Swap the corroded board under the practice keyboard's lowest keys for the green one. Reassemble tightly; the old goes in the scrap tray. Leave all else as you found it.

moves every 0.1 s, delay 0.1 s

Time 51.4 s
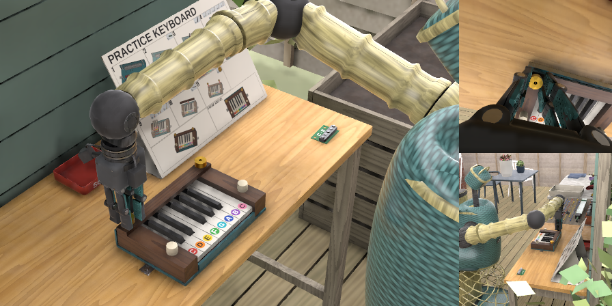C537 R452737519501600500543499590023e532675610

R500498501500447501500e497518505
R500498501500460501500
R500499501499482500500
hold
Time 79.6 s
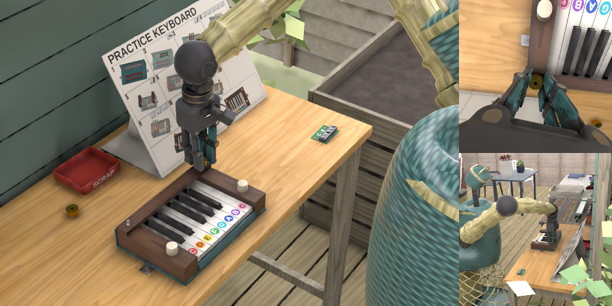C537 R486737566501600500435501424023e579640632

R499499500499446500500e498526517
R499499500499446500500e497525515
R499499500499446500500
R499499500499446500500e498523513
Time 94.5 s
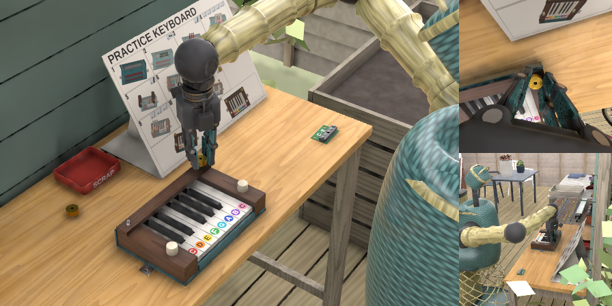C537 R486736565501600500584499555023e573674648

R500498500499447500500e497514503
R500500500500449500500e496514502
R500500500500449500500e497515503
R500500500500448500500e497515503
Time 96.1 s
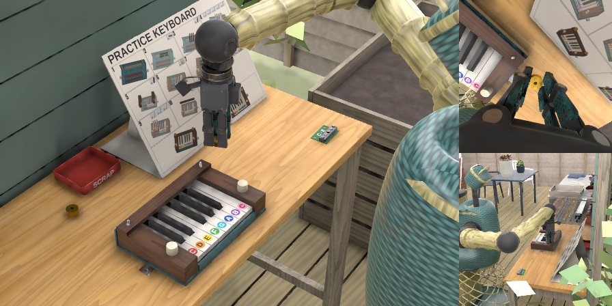C537 R497733580500600500528500596023e590680658

R533516541501546499500e551505515
R533518541501546500500e552507513
R531519539500543500500e549509510
R527519535500539499500e543510508
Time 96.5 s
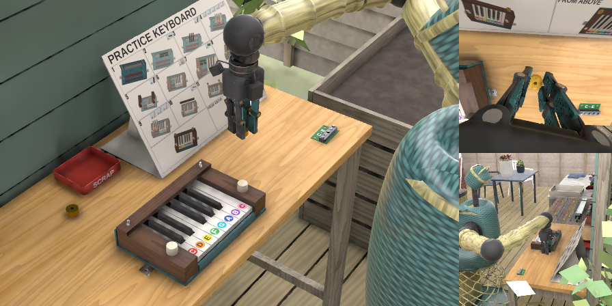C537 R511740598500600500582500557023e612683665

R520518526501532499500e532510506
R513517518501524499500
R507515509501514500500
R503512503500506500500
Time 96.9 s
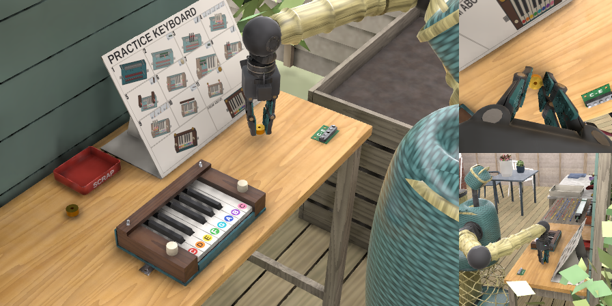C537 R521748611501600500599499511023e627688668

R500506500
hold
hold
hold
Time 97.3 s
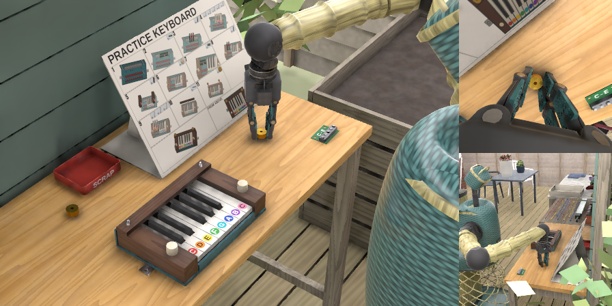C537 R522751612501600500600499506023e628689668

R500500500500500500510
R500500500500500500509
hold
R500499499
hold
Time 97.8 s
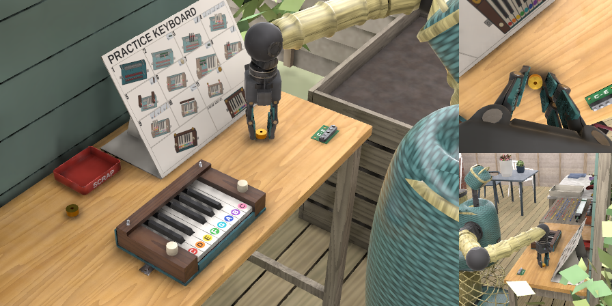C537 R522751612501600500600499506032e628689668

hold
hold
R500492500
R499484498500504500505
R493477489500519500500e490488497
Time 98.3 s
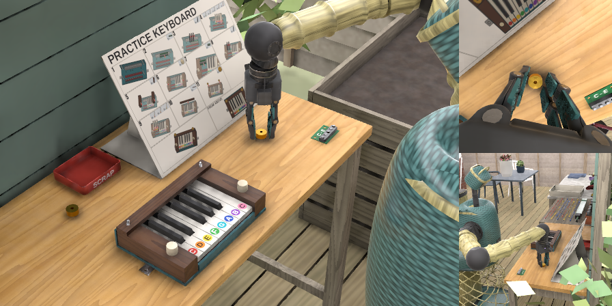C537 R522750612501600500600499506032e628688668

R487475480500535500500e479482494
R483479472501542500500e472478492
R484484467501543500500e469477490
R485487464500544500500e469477489
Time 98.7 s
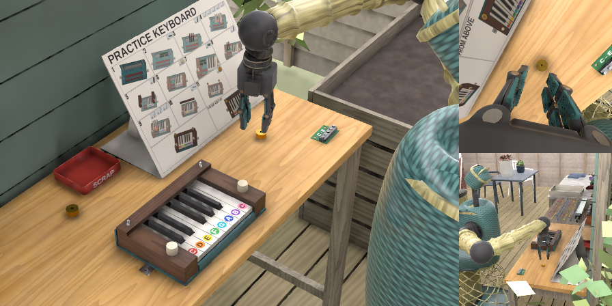C537 R517741604501600500593500463037e621681666

R485489463499545500500e469476487
R486491463499544500500e469476485
R486491462500544500500e469475484
R485492461500546500500e468474481
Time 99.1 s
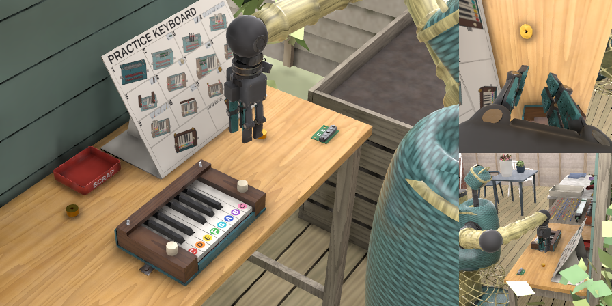C537 R510736587501600500544500410037e604667658

R483493461500546500500e468474479
R481493463499546500500e467474476
R477494464499547500500e466472473
R473494465500548500500e466472471
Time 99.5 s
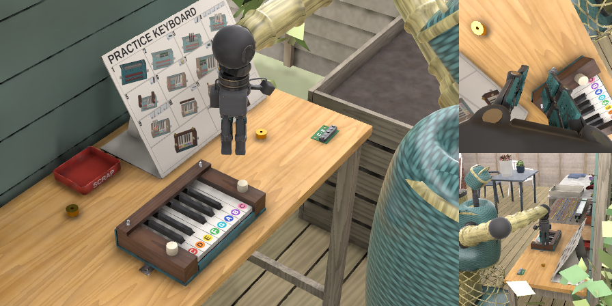C537 R502732570501600500477501403037e589655647

R469495468500549500500e465474468
R466496470500549500500e466474465
R464497471500550501500e467475463
R462498472500550501500e468477461
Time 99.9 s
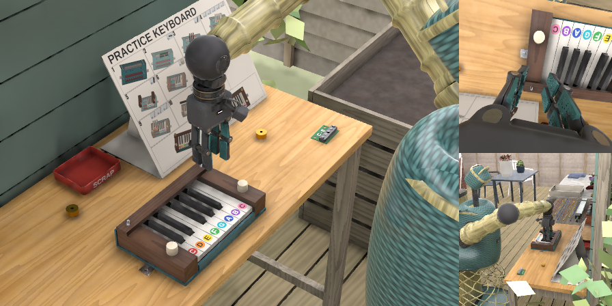C537 R491731558502600500423502436037e577646636

R462499474500550500500e469478459
R463500473500550500500e470480457
R465502472500548501500e473481456
R469505473501545501500e475483455
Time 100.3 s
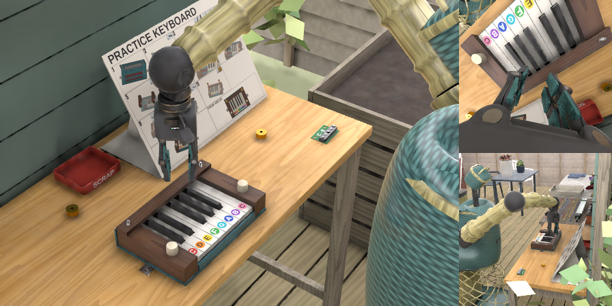C537 R474730546502600500400502506037e564637618

R478508479501536501500e484478455
R487510486500525501500e493474456
R495506493500514501500e499481471
R499502499e501492490
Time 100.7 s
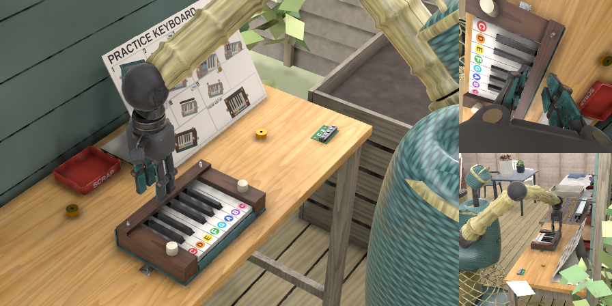C537 R464734536502600501419501558037e556626596

hold
hold
hold
hold
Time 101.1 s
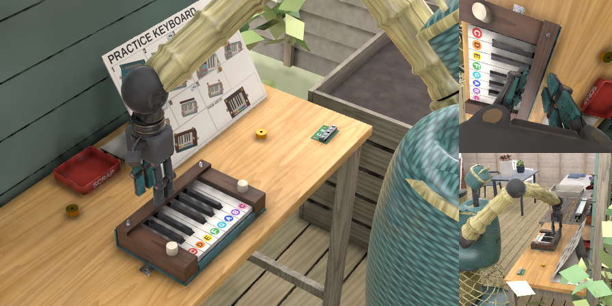C537 R464735536501600500420501560037e556626595

R500502499e501497496
R500504498500500501500e501494491
R500507497e500493489
R500509499e499495489
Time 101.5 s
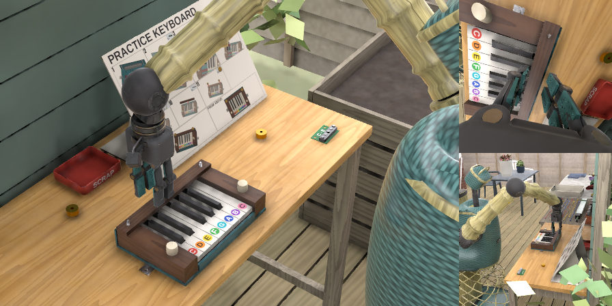C537 R464735536501600500420500560037e556625594

R500511500e498496490
R500510500e498496490
R501507500e499495489
R501504500e500495490
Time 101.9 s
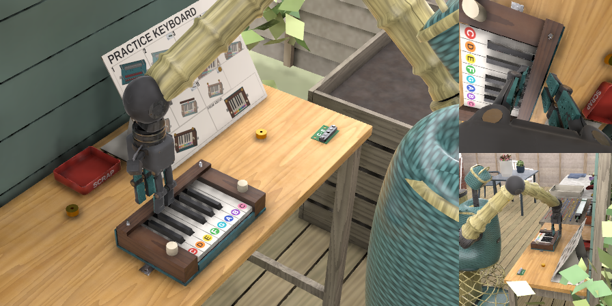C537 R464740535500600500420500560037e555622588

Re501496494
R500500500
hold
hold
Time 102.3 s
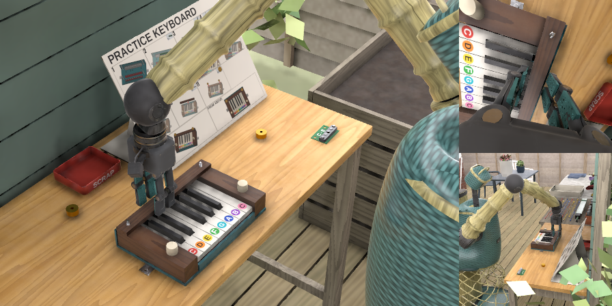C537 R464741536500600500420500560037e555621586

R500500499500500500463
hold
R500500500
hold
hold
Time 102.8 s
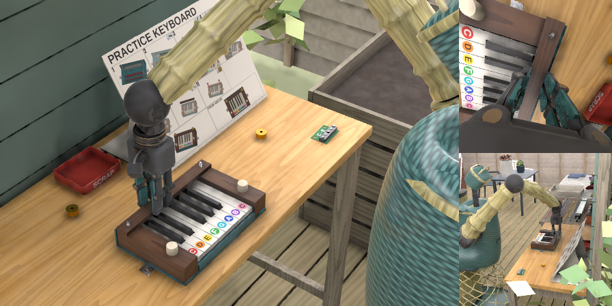C537 R464741535500600500420500560027e555621586

hold
R500498500e501497496
R500496500e503493491
R500491499e506488485
R500488499e508485481
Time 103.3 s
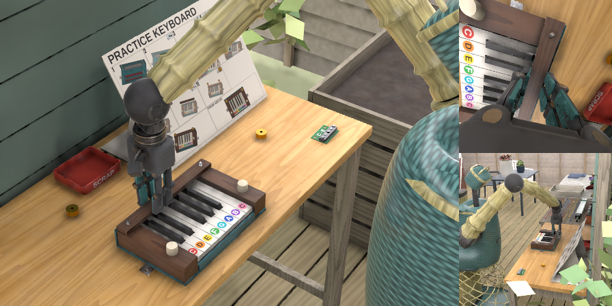C537 R464740535500600500420500560027e557619582

R500485500e509485481
R500485500e508489489
R500491500e505495496
R500497500
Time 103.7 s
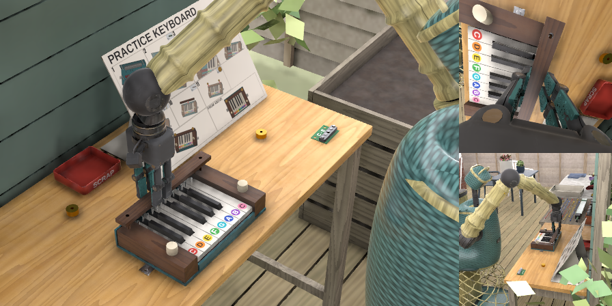C537 R464734535500600500420500560027e559614578

hold
hold
R495495500
R488492499
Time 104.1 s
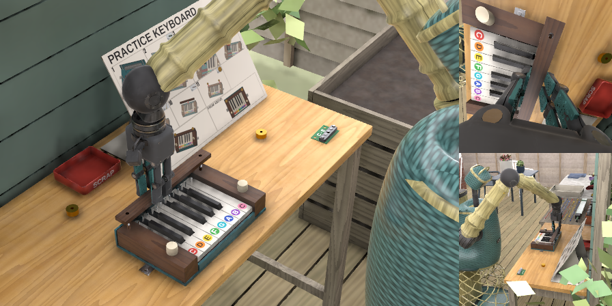C537 R464733535500600500420500560027e560614577

R476497498
R465506497
R457516497e466527493
R454523497e462532492
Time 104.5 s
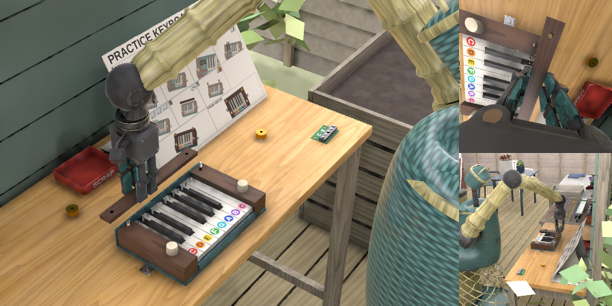C537 R455733535501600500420501560027e553618575

R459529497500501501500e465532491
R468530497e471528492
R479528498e479522494
R488525499e486516496
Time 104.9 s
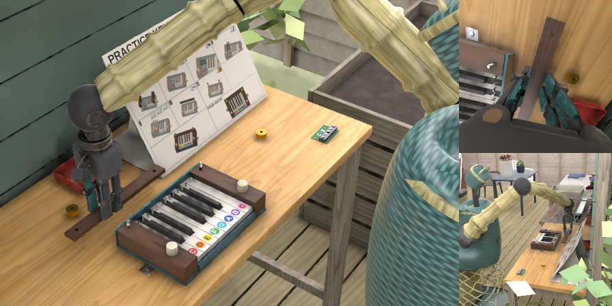C537 R438744533501600500420501560027e538632571

R495519500e492510498
R499512500e496505500
R501506500
hold
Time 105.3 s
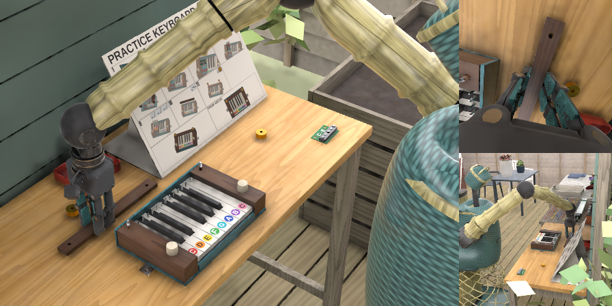C537 R434753533500600500420500560027e534637570

hold
R500501500500500500510
R500501500500500500509
hold
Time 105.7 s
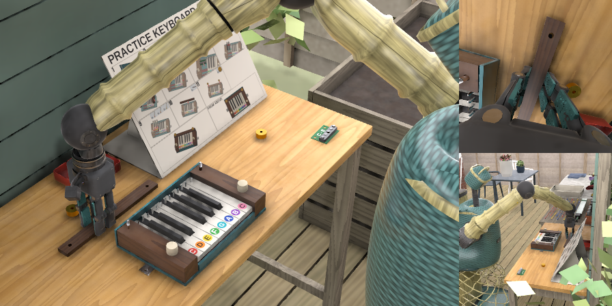C537 R434753533500600500420500560038e534637570

hold
hold
hold
R500493500
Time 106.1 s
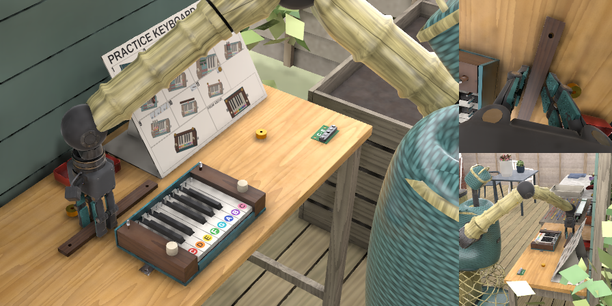C537 R434753533500600500420500560036e534637570

R501484500500498500480
R502475499500488500500
R506469498500476500500e511493515
R516465497500465500500e518490524
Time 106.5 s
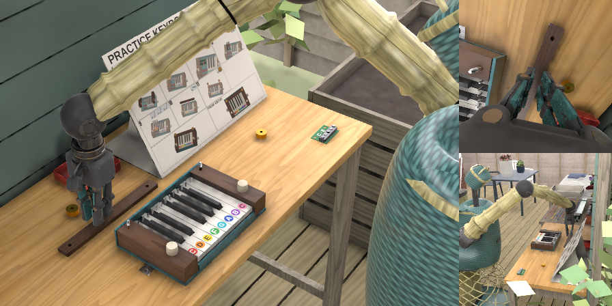C537 R436743532500600500411500545016e537634573

R529464495500458500500e524486529
R540471492500455500500e527486532
R547482490500454500500e526489533
R550495490500455499500e523495534
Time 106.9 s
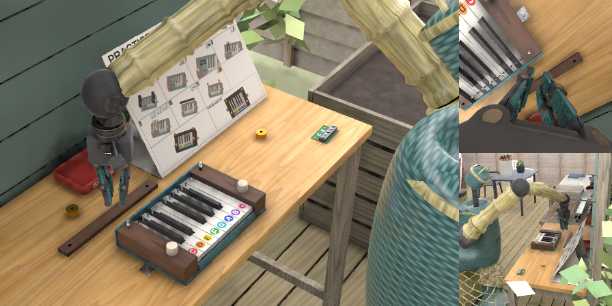C537 R451731530499600500402499482016e548628586

R550503490500456499500e519501533
R544509491500460499500e513506529
R536512493500467499500e508508523
R525514495500476499500e502509516
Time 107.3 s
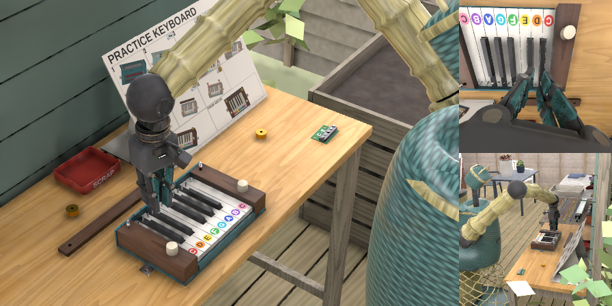C537 R468733527499600500425499434016e554628596

R515512497500484499500e499509511
R507507498500491499500e498506505
R502503499
hold
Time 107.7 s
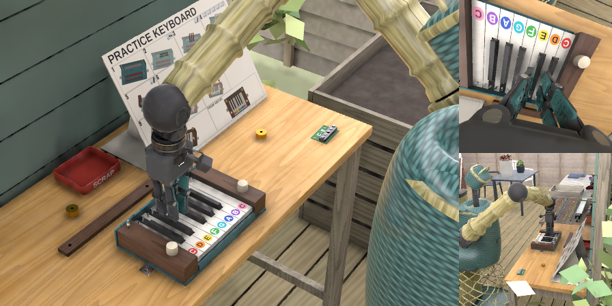C537 R474737525500600500440500420016e555631601

hold
R500502500
R500504499
R500508499
R500512499
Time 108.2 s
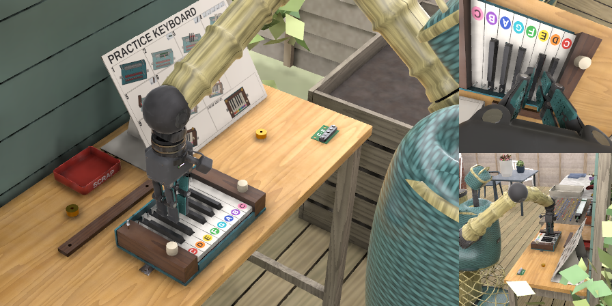C537 R474738525500600500440500420016e554631601

R500513500
R500512500
R500509500
R500505500e496504501
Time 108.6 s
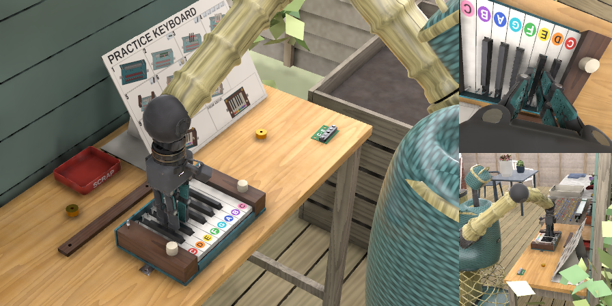C537 R474744525500600500440500420016e552633600

hold
R500500500
hold
hold
R500500500500500500484
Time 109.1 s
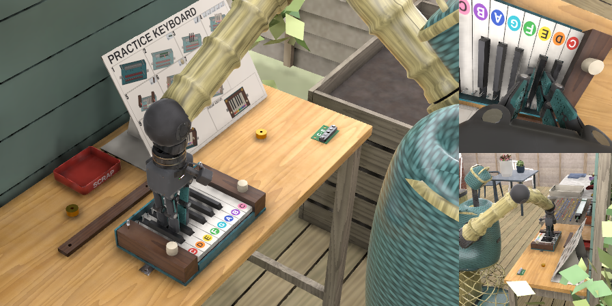C537 R474745525500600500440500420016e552634601

hold
hold
hold
hold
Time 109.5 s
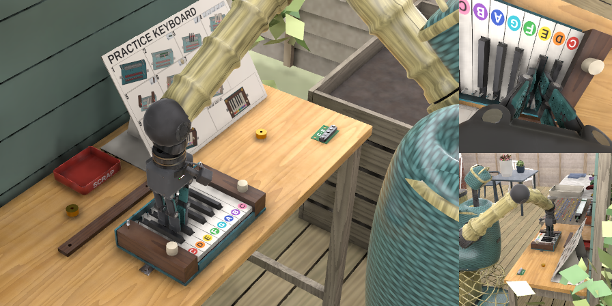C537 R474745525500600500440500420010e552634601

hold
R500498500
R500496500
R500493500
R500491499
R500489499
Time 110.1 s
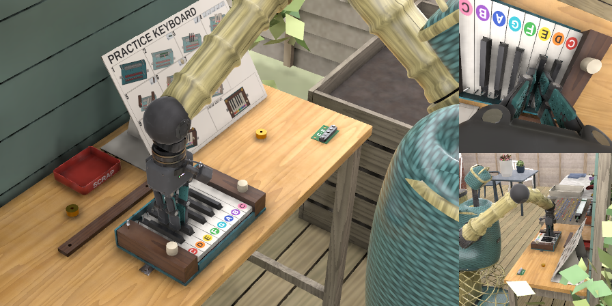C537 R474743525500600500440500420010e552633601

R500489500
R500489500
R500490500e503499501
R500493500e501500501
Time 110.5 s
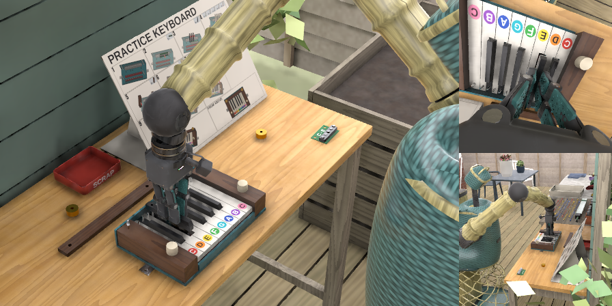C537 R474739525500600500440500420010e554631600

Re500501500
hold
hold
hold
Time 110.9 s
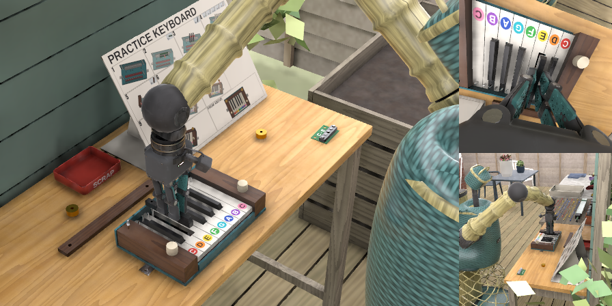C537 R474737525500600500440500420010e555631601

Re496509508
Re494518516
Re493522518
Re493524518
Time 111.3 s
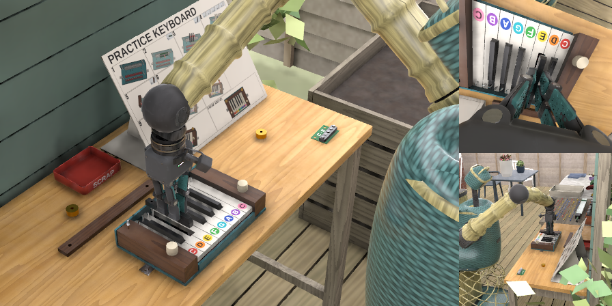C537 R474737525500600500440500420010e553637606

Re492524517
Re492525516
R500498500e494521513
R499490498e497510505
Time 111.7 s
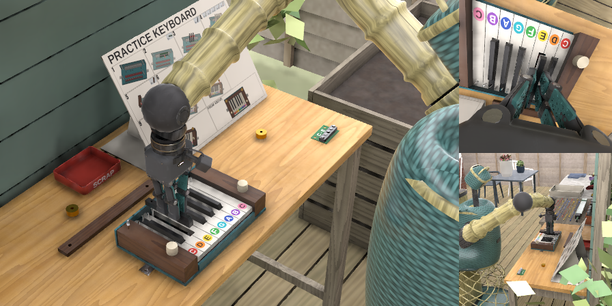C537 R474737525500600500440500420010e550647613

R494483493e497498495
R484480483501500500500e489494481
R474483471e479497470
R465493463e470503462
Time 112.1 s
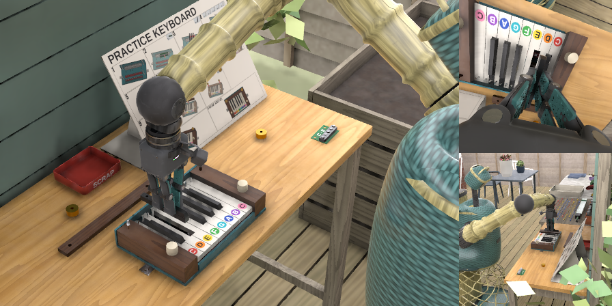C537 R469730520500600501440501420010e545646606

R461504459e466508457
R460512457e465514455
R460517457e466518455
R461520459e466527459
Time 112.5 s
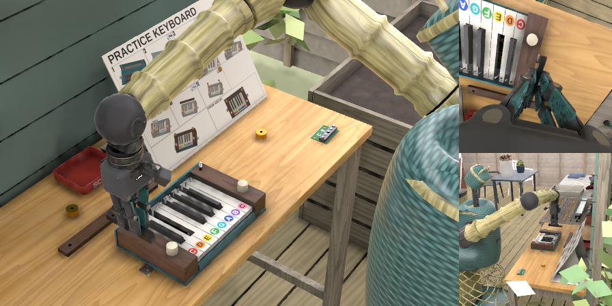C537 R455731505501600501440502420010e534650592

R463523461e468531461
R466526463e472529461
R470525468e478523463
R477523476e484519471
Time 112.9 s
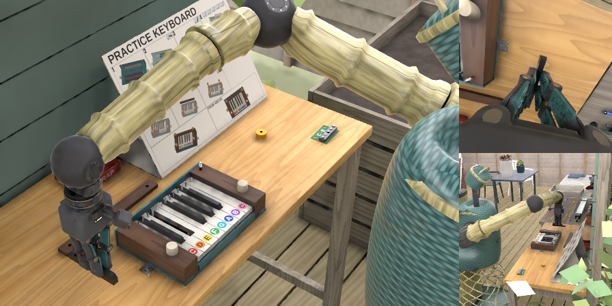C537 R439741488501600501440502420010e520662574

R485521485e489516481
R493517493e494511492
R498512498
R500506500
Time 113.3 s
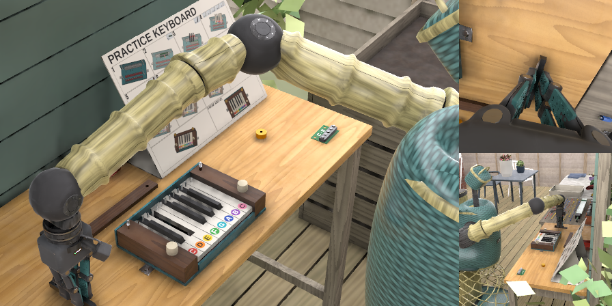C537 R432750480500600501440501420010e515669564

hold
hold
R500500500500500500510
hold
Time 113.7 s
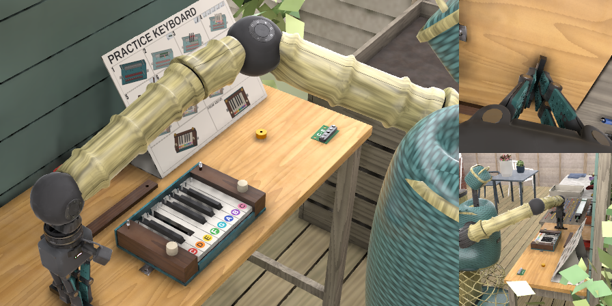C537 R432751480500600501440501420011e515669564

hold
hold
hold
hold
R500493500
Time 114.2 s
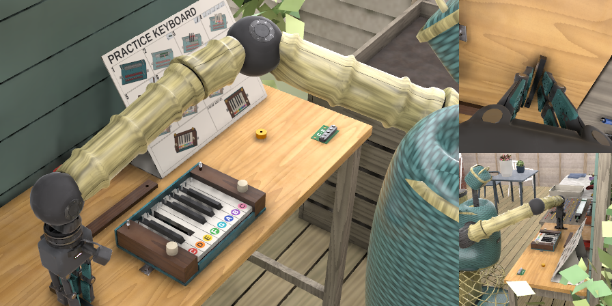C537 R432751480500600501440501420020e515669564

R502485501500500500496
R509480508
R518480518e512484523
R527481530e518482538
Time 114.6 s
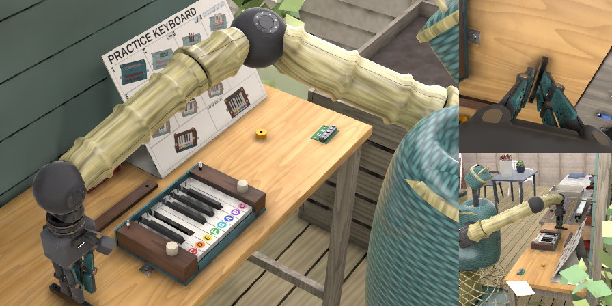C537 R434745482500600501440501420016e516666566

R535483537e523480545
R540485541e528479549
R542487543e530481549
R541491543e531485547
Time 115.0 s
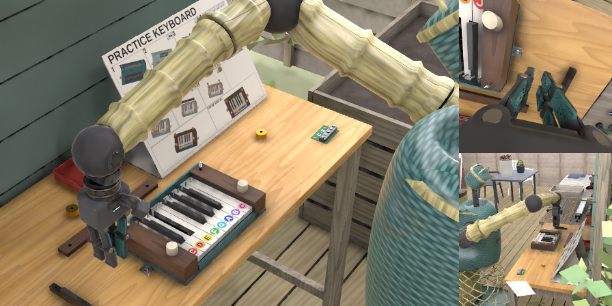C537 R449738498499600501440500420016e526657584

R539494541e531489544
R535497536e528492537
R529500530e523495529
R520505521e515499520
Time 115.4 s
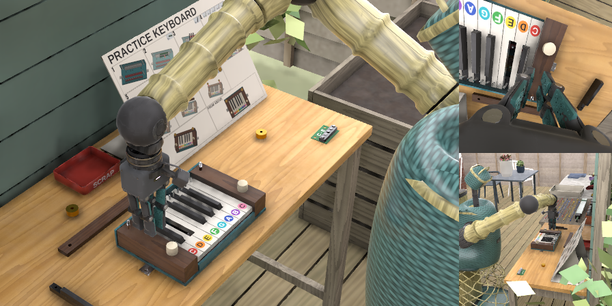C537 R466736516499600501440500420016e542651606

R512507513e508502512
R506505506e502502505
R502502502
hold
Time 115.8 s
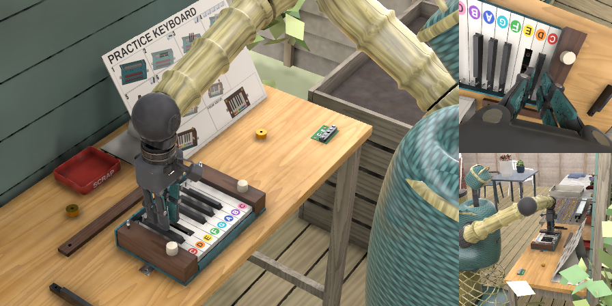C537 R470738520500600501440501420016e544651610

hold
R500502499
R500504499500500499500
R500508500
R500511500
